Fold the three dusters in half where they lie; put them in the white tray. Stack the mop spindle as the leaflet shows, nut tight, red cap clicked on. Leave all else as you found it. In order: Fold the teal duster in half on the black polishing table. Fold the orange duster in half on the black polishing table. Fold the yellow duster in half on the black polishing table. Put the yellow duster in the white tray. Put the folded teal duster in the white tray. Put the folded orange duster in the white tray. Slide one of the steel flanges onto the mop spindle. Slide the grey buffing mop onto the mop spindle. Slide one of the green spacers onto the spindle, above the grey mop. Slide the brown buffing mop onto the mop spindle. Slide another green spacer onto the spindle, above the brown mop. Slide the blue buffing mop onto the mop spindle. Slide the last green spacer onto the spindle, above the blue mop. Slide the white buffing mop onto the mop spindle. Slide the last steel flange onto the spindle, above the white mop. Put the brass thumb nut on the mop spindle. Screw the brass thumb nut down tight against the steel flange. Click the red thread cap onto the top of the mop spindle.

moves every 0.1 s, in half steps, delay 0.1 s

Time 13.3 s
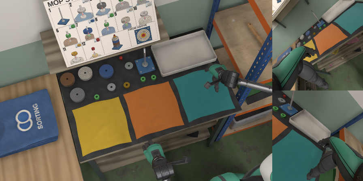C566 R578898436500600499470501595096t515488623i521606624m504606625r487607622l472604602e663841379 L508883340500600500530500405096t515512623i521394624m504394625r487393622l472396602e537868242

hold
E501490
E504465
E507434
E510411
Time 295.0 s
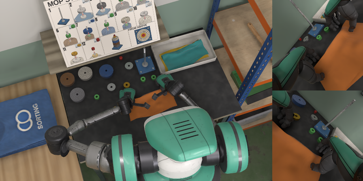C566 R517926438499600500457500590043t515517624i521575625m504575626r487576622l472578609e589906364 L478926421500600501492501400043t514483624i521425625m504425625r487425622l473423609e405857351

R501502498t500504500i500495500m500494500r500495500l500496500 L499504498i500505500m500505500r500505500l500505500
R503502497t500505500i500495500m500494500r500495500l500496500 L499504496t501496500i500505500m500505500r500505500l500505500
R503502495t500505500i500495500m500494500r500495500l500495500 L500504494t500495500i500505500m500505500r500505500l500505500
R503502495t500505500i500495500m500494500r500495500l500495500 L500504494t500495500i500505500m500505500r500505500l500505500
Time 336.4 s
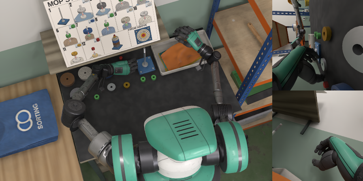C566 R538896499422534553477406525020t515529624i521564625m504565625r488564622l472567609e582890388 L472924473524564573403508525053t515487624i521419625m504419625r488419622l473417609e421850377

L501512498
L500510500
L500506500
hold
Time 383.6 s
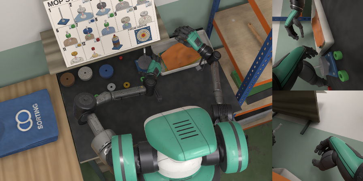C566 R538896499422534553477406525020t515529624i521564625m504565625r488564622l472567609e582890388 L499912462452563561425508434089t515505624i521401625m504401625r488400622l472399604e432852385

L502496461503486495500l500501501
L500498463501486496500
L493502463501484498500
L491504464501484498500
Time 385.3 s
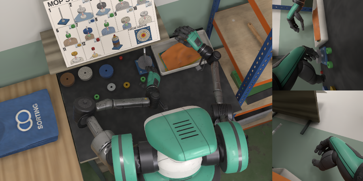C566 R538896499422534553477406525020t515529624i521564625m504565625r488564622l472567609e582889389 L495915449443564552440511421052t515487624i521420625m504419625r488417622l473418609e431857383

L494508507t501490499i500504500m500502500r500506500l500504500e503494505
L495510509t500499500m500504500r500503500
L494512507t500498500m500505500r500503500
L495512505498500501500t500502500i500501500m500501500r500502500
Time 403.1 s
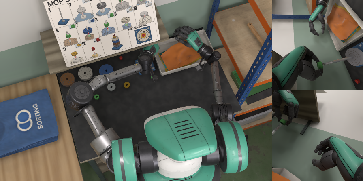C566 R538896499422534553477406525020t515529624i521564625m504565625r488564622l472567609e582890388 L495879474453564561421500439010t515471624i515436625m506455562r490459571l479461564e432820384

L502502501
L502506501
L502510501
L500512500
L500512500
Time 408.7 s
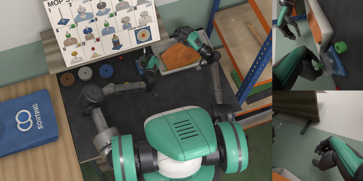C566 R538896499422534553477406525020t515529624i521564625m504565625r488564622l472567609e582889389 L495914474447551568421500439010t514471624i515437625m506455562r490459571l479461564e439843390

L500510500
L501510498
L500498500
hold
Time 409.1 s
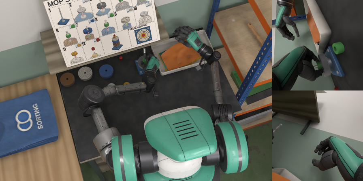C566 R538896499422534553477406525020t515529624i521564625m504565625r488564622l472567609e582889389 L495915474447550569421500439010t514471624i515437625m506455562r490459571l479461564e440844390

hold
hold
hold
hold
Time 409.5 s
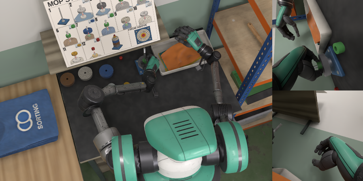C566 R538896499422534553477406525020t515529624i521564625m504565625r488564622l472567609e582889389 L495915474447551568421500439010t514471624i515437625m506455562r490459571l479461564e439844390

Lt501492498i501508498r500500498l500500498
L501500498t500499500i500501500r500500499l500500499
Lt500501500i500499500r500500501l500500501
Lt500501500i500499500r500500501l500500501
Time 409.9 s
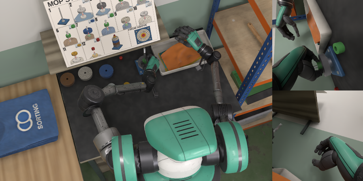C566 R538896499422534553477406525020t515529624i521564625m504565625r488564622l472567609e582889389 L496915474447551568421500439012t514473624i515436625m506455562r490459570l479461563e439844390

Lt500502500i500498500
Lt500502500i500498500
Lt501507500i500492500m500501503r500500499l500500499
Lt501512500i500487500m500501506r500500498l500500498
Lt501516500i500483500m500500506r500500498l500500497
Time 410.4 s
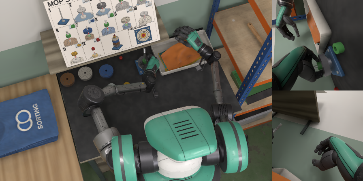C566 R538896499422534553477406525020t515529624i521564625m504565625r488564622l472567609e582889389 L495915474447551568421500439024t515480624i515426625m506456566r490459570l479461563e439844390

Lt500518500i500482500m500500506r500500498
Lt500518500i500482500m500500506r500500498l500500498
Lt501516501i500483500
Lt500512499r500501498
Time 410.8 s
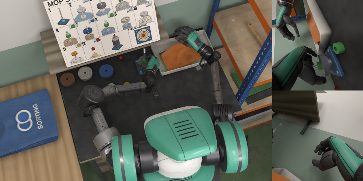C566 R538896499422534553477406525020t515529624i521564625m504565625r488564622l472567609e582889389 L496915474447551568421500439059t515503625i515402625m506456573r490459567l478461560e439844390

Li500495499m500500501
Li500499500
Lt500501500
hold
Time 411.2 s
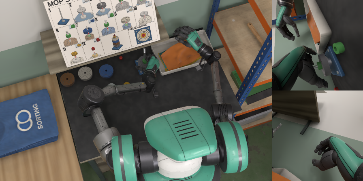C566 R538896499422534553477406525020t515529624i521564625m504565625r488564622l472567609e582889389 L496915474447551568421500439068t515509623i515397624m506456574r490460566l478461560e439844390

hold
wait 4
L503496495
L513490483
L520486472
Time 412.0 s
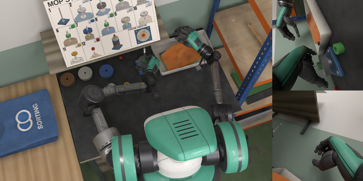C566 R538896499422534553476406525020t515529624i521564625m504565625r488564622l472567609e582889389 L497914472447551568421500439067t515509624i515397625m506456574r490460566l478461560e439843390

L520484464500498500500
L517482461
L513482458499496498500e498488499
L511484459497494497500
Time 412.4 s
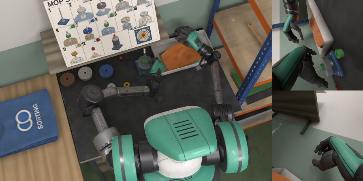C566 R538896499422534553477406525020t515529624i521564625m504565625r488564622l472567609e582889389 L500911464447551567422501438067t515509624i515397625m506456574r490460566l478461560e439842390

L505486466497492497500
L495490474499492498500
L478492475498492499500
L462492473496492499500
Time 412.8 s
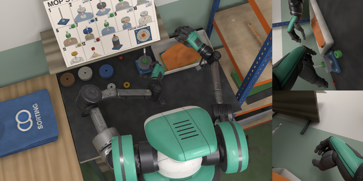C566 R538896499422534553477406525020t515529624i521564625m504565625r488564622l472567609e582889389 L499908458444553563425501433067t515509624i515397625m506456574r490460566l478461560e436841389

L448492472497492497500
L437494471499492498500e452486471
L434496474499492498500e451488466
L437496479497492497500e455490465
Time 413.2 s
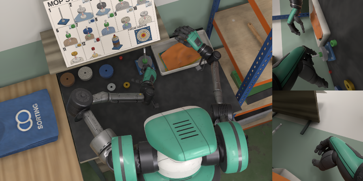C566 R538896499422534553477406525020t515529624i521564625m504565625r488564622l472567609e582890388 L487907451442556559429501429067t515509624i515397625m506456574r490460566l478461560e426839383

L439498482497492497500e458492464
L438500485498492499500e458496462
L435500489498492499500e461494461
L432500490497492497500e460492456
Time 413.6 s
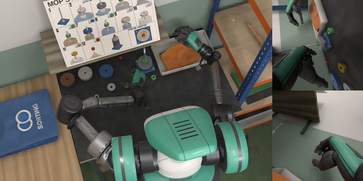C566 R538896499422534553477406525020t515529624i521564625m504565625r488564622l472567609e582889389 L473907448440558555433501425067t515509624i515397625m506456574r490460566l478461560e417837374

L432500492497492497500e460492454
L431500494499494498500e463502451
L431500496498494499500e461514444
L429500496498494499500
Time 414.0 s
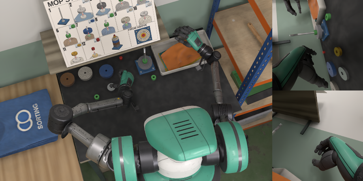C566 R538896499422534553477406525020t515529624i521564625m504565625r488564622l472567609e582889389 L458907446438560551437501422067t515509624i515397625m506456574r490460566l478461560e409838363

L426502497498494499500
L428500497499494498500
L432500499499494498500
L432500499498494499500
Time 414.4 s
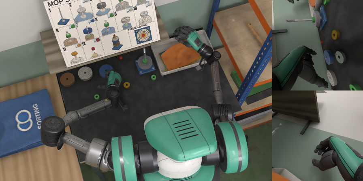C566 R538896499422534553477406525020t515529624i521564625m504565625r488564622l472567609e582889389 L443908445437562547441501420067t515509624i515397625m506456574r490460566l478461560e403839352

L432502500
L433504503501496498500
L435506503499496498500
L435506503498496499500
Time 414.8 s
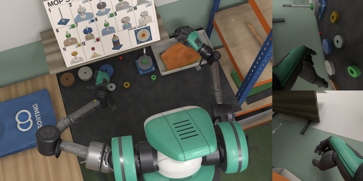C566 R538896499422534553477406525020t515529624i521564625m504565625r488564622l472567609e582889389 L429909446436563544443500418067t515509624i515397625m506456574r490460566l478461560e400839344

L436508506
L440510507500498500500
L440510507501496498500
L444508508499496498500
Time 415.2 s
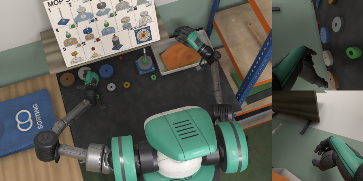C566 R538896499422534553477406525020t515529624i521564625m504565625r488564622l472567609e582889389 L416911447436563543445500417067t515509624i515397625m506456574r490460566l478461560e399840340

L446510508
L448508509500498500500
L452510508
L456508509500498500500
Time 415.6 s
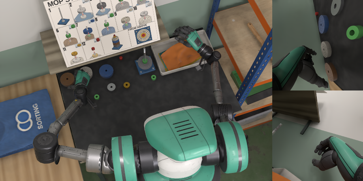C566 R538896499422534553476406525020t515529624i521564625m504565625r488564622l472567609e582889389 L404913449435564541446500416067t515509624i515397625m506456574r490460566l478461560e399840339

L458508510
L467506508
L483502502
hold
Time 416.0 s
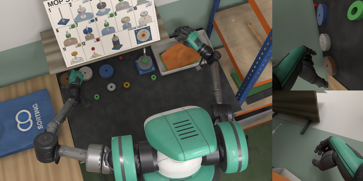C566 R538896499422534553476406525020t515529624i521564625m504565625r488564622l472567609e582889389 L397915450435564541447500415067t515509624i515397625m506456574r490460566l478461560e399841339

hold
hold
L495506505
L489514511
L486520513
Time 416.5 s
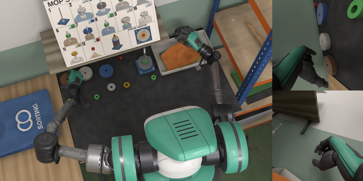C566 R538896499422534553477406525020t515529624i521564625m504565625r488564622l472567609e582889389 L397916451435564541447500415067t515509624i515397625m506456574r490460566l478461560e399841340

L484522512
L485526510
L487526509
L492524506
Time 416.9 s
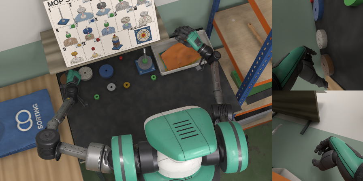C566 R538896499423534553476406525020t515529624i521564625m504565625r488564622l472567609e582889389 L393921454435564541447500415067t515509624i515397625m506456574r490460566l478461560e400843344

L495522503
hold
L500504500
hold
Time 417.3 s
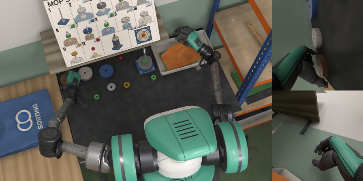C566 R538896499422534553476406525020t515529624i521564625m504565625r488564622l472567609e582889389 L393925454435564541447500415067t515509624i515397625m506456574r490460566l478461560e401845346

hold
hold
L500502500
L498504499
L499506498
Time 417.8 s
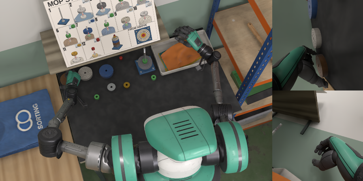C566 R538896499422534553477406525020t515529624i521564625m504565625r488564622l472567609e582889389 L392925454435564541447500415067t515509624i515397625m506456574r490460566l478461560e401845346

L501506498
hold
L500500500
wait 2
Lt500492501i500505501
Lt500486501i500511501
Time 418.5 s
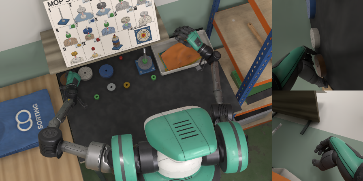C566 R538896499422534553477406525020t515529624i521564625m504565625r488564622l472567609e582889389 L392926454435564541447500415067t515509624i515398625m506456574r490460566l478461560e401846346

Lt500487500i500512500
Lt500499500i500502500
Lt500496500i500504500m500500499r500500499l501500499
Lt501487500i501513500m500500497r500500497l501500497
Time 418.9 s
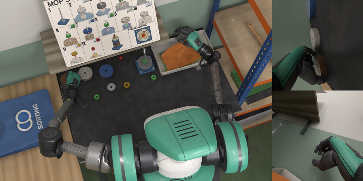C566 R538896499422534553476406525020t515529624i521564625m504565625r488564622l472567609e582889389 L392926454435564541447500415050t515498625i515408626m506456574r490460566l478461560e401845346

Lt501480500i501519500
Lt501482499m500500497r500500497l501500497
Lt501481499i501517500m500500497r500500497l501499497
Lm500500497
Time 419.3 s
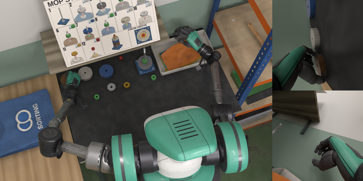C566 R538896499422534553477406525020t515529624i521564625m504565625r488564622l472567609e582889389 L392926454435564541447500415046t515494625i515411626m506456570r490460562l479461556e401845346

Lt500482499i501518499m500500497r500500497l500500498
Lm500500497l500500498
Lm500500497r500499497l500500498
hold
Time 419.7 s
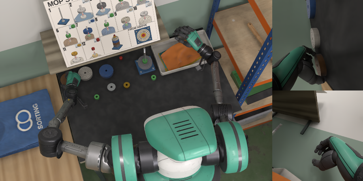C566 R538896499422534553476406525020t515529624i521564625m504565625r488564622l472567609e582889389 L392926454435564541447500415046t515495625i515411625m506456566r490460559l479460553e401845346

Lt501482499m500500497l500499498
hold
Lm500499498r500499499l500499499
hold
hold
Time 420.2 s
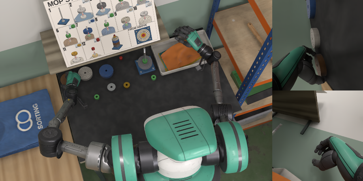C566 R538896499422534553476406525020t515529624i521564625m504565625r488564622l472567609e582889389 L392926454435564541447500415046t515495625i515411625m506455563r490459557l478459551e401846346

L501480498i501517500r500499499l500499499
L501460498
L501454496e494474490
L505462495
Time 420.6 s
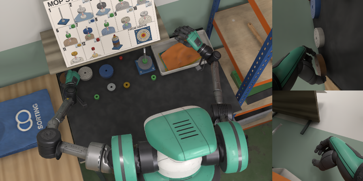C566 R538896499422534553477406525020t515529624i521564625m504565625r488564622l472567609e582889389 L393920454435564541447500415046t515494625i515411625m506455563r490458556l478458551e400842344

L514468495
L524472494498502499500
L537474493498504499500
L548476492500506500500
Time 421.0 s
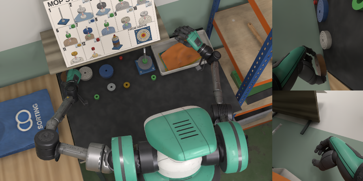C566 R538896499422534553476406525020t515529624i521564625m504565625r488564622l472567609e582890388 L397914453436565541446500416046t515494625i515411625m506455563r490458556l478458550e399839341

L560478491500508500500
L567478491500508500500
L569478491500506500500
L568476493500506500500
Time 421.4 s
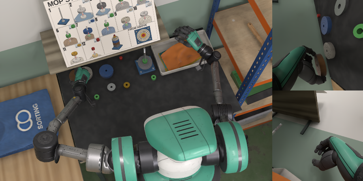C566 R538896499422534553477406525020t515529624i521564625m504565625r488564622l472567609e582890388 L411909451438564545441500419046t515494625i515411625m506455563r490458556l478458550e399839340

L566474495501506498500
L564474494501506498500
L564472492500506500500
L564472492500506500500e503486513
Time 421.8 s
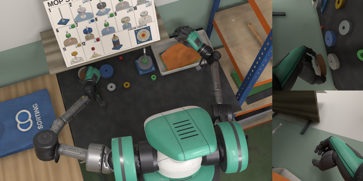C566 R538896499422534553476406525020t515529624i521564625m504565625r488564622l472567609e582890388 L425904450440565548438500422046t515494625i515411625m506455563r490458556l478458550e399838341

L566472493500506500500
L568472493500506500500
L568472493500506500500
L568472495500506500500
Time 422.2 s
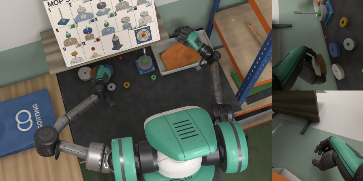C566 R538896499422534553477406525020t515529624i521564625m504565625r488564622l472567609e582890388 L440898448443565550434500425046t515494625i515411625m506455563r490458556l478458550e400836345

L566472499500506500500
L565472503500506500500
L564472507500506500500e518480542
L566470509500506500500
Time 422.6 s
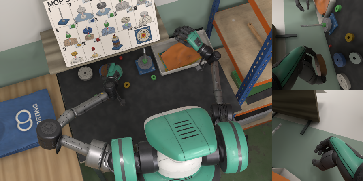C566 R538896499423534553476406525020t515529624i521564625m504565625r488564622l472567609e582890388 L454892449445564553431500428046t515494625i515411625m506455563r490458556l478458550e403833353

L565470511500508500500
L563470513500508500500
L560470514500506500500
L559470513501506498500
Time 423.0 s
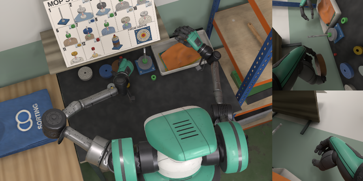C566 R538896499423534553476406525020t515529624i521564625m504565625r488564622l472567609e582890388 L467885452447564556427500431046t515494625i515411625m506455563r490458556l478458550e408829362

L559472513501506498500e531476539
L557474513500506500500
L554474514500508500500
L552480514
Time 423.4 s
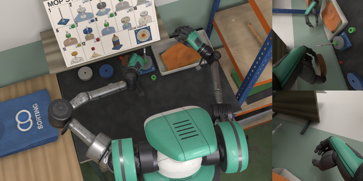C566 R538896499422534553477406525020t515529624i521564625m504565625r488564622l472567609e582889389 L479880455450564558424500435046t515494625i515411625m506455563r490458556l478458550e415825370

L546482521500506500500
L540486527500506500500
L533486538501506498500
L528490543
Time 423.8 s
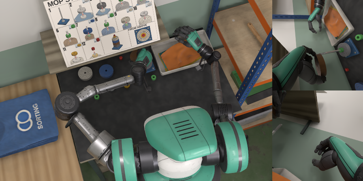C566 R538896499423534553477406525020t515529624i521564625m504565625r488564622l472567609e582889389 L488877461453565560422500438046t515494625i515411625m506455563r490458556l478458550e421823376

L526494544500502500500
L522498541500502500500e533492525
L518502540
L515504537
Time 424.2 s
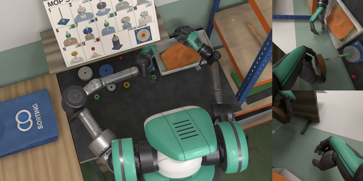C566 R538896499422534553477406525020t515529624i521564625m504565625r488564622l472567609e582889389 L493876471453565560421500438046t515494625i515411625m506455563r490458556l478458550e428822382

L508504523
L502500507
hold
hold
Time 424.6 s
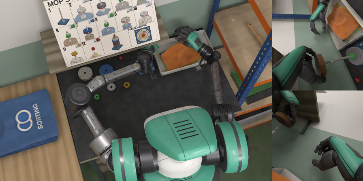C566 R538896499422534553476406525020t515529624i521564625m504565625r488564622l472567609e582889389 L494877474453565560421500439046t515494625i515411625m506455563r490458556l478458550e430823384

L500502500
L502506501
L504508501502500501500
L502508501
